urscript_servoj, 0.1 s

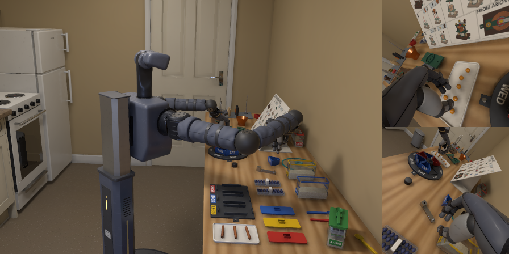R joints 99 85 -91 87 122 -73 -52, 480 -461 153, 2 6 -100, 62 78 6, 15, tips 15 32 124, 23 62 126, 7 62 125, -10 40 66, -22 39 59. L joints 80 19 -82 72 47 -69 58, 701 65 55, 4 0 -100, -100 0 -4, 20, tips 15 -30 124, 24 -64 125, 6 -64 125, -10 -40 66, -21 -39 60. Torso joints 651. Base. Camera -924 -1321 744, 66 69 -29, 72 -69 3
servoj([1.7197, 1.4922, -1.5819, 1.5244, 2.1320, -1.2685, -0.9082]) # right
rq_move(215) # right
set_thumb([0.015, 0.032, 0.124]) # right
set_index([0.023, 0.062, 0.126]) # right
set_middle([0.007, 0.062, 0.125]) # right
set_ring([-0.010, 0.040, 0.066]) # right
set_little([-0.022, 0.039, 0.059]) # right
servoj([1.3994, 0.3303, -1.4304, 1.2591, 0.8227, -1.2002, 1.0142]) # left
rq_move(203) # left
set_thumb([0.015, -0.030, 0.124]) # left
set_index([0.024, -0.064, 0.125]) # left
set_middle([0.006, -0.064, 0.125]) # left
set_ring([-0.010, -0.040, 0.066]) # left
set_little([-0.021, -0.039, 0.060]) # left
set_torso([0.651])
set_base([0.000, 0.000, 0.0000])

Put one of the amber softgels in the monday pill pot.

rq_move(214) # right
set_little([-0.021, 0.039, 0.059]) # right
servoj([1.3592, 0.3227, -1.4401, 1.2379, 0.7898, -1.1630, 1.0245]) # left
set_thumb([0.015, -0.029, 0.124]) # left
set_index([0.024, -0.065, 0.125]) # left
set_middle([0.006, -0.065, 0.126]) # left
set_ring([-0.010, -0.041, 0.066]) # left
set_little([-0.022, -0.039, 0.060]) # left
set_base([0.000, 0.000, -0.0003])
